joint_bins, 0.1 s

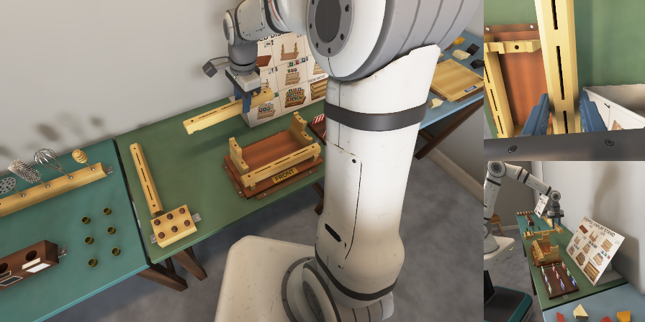R joints -30 21 102 0 56 80, 506 253 190, 1 0 -100, 77 64 1, 35. Torso joints 435. Camera -7 162 673, 54 10 -83, 18 -98 0

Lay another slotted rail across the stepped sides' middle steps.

136 121 139 128 124 120 0 128
